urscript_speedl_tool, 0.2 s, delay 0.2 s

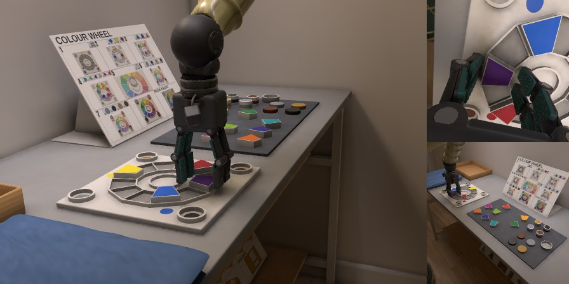R -28 302 780, 0 100 1, -91 0 41, 58. Camera 343, -1 30 95, 100 3 0

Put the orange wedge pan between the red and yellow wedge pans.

speedl(in_tool([-0.076, 0.003, -0.077, 0.01, 0.00, 0.05]), a=5)
rq_move(122)
